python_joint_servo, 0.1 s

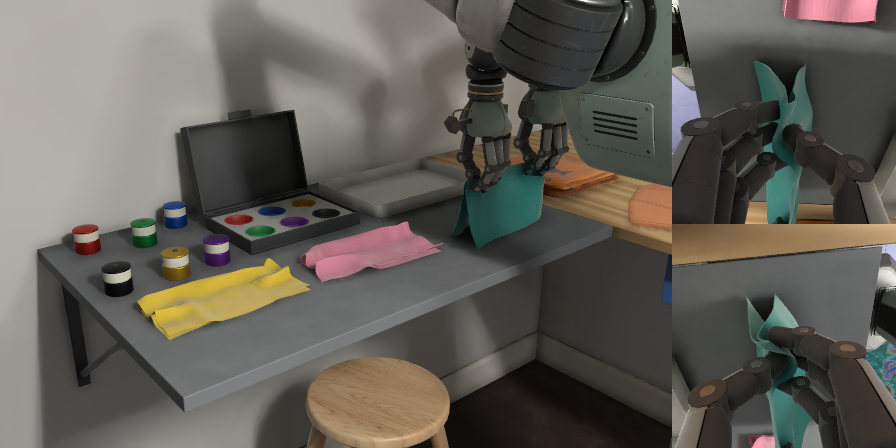R joints 115 43 -119 133 -70 6 -4, 395 -194 105, 0 0 -100, -100 0 0, 0, tips 0 -7 141, 23 -3 141, 0 10 147, -23 -5 144. L joints 111 4 -110 113 -65 13 17, 396 -36 105, 0 -1 -100, 100 -1 0, 0, tips 0 8 144, 23 -9 142, 0 -9 148, -23 5 145. Torso joints 689. Base. Camera -402 887 479, 75 -56 -35, -60 -80 -1
right.servo_j([2.014, 0.750, -2.074, 2.315, -1.217, 0.106, -0.065])
right.gripper.move(0.000)
right.move_thumb(0.000, -0.007, 0.141)
right.move_index(0.023, -0.003, 0.141)
right.move_middle(0.000, 0.010, 0.147)
right.move_ring(-0.023, -0.005, 0.144)
left.servo_j([1.938, 0.076, -1.914, 1.965, -1.136, 0.221, 0.296])
left.gripper.move(0.000)
left.move_thumb(0.000, 0.008, 0.144)
left.move_index(0.023, -0.009, 0.142)
left.move_middle(0.000, -0.009, 0.148)
left.move_ring(-0.023, 0.005, 0.145)
torso.move(0.689)
base.move(0.000, 0.000, 0.000)

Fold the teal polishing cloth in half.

right.servo_j([2.053, 0.764, -2.044, 2.362, -1.242, 0.151, -0.025])
right.move_thumb(0.000, 0.007, 0.134)
right.move_index(0.023, -0.004, 0.141)
right.move_middle(0.000, -0.006, 0.141)
right.move_ring(-0.023, -0.011, 0.140)
left.servo_j([1.967, 0.087, -1.873, 2.009, -1.158, 0.250, 0.337])
left.move_thumb(0.000, -0.015, 0.131)
left.move_middle(0.000, 0.010, 0.141)
left.move_ring(-0.023, 0.013, 0.140)
